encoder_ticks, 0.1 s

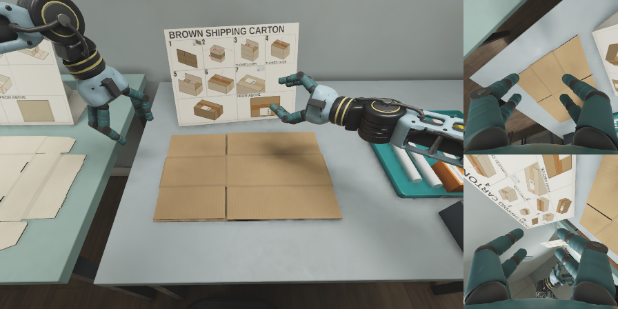R joints 89 66 -103 111 -7 2 -52, 583 -129 207, 66 71 -23, -57 28 -77, 49, tips 19 -33 130, 19 32 131, -19 32 131, -19 -32 131. L joints 127 51 -125 96 -59 78 2, 489 230 200, -2 -18 -98, 83 -55 8, 64, tips 19 40 131, 19 -40 131, -19 -40 131, -19 40 131. Torso joints 614. Base. Head 0 52. Camera 130 -1 547, 62 0 -79, 0 -100 0
3057,2801,874,3307,1973,2067,1454,49,19,-33,130,19,32,131,-19,32,131,-19,-32,131,3492,2624,625,3145,1377,2932,2070,64,19,40,131,19,-40,131,-19,-40,131,-19,40,131,614,0,0,2048,2047,2636

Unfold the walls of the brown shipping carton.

3214,2853,768,3221,1714,2490,1662,55,19,-37,131,19,37,132,-19,37,132,-19,-38,132,3446,2644,624,3151,1360,2884,2215,50,19,38,131,19,-36,131,-19,-36,131,-19,36,131,613,0,0,2048,2047,2636
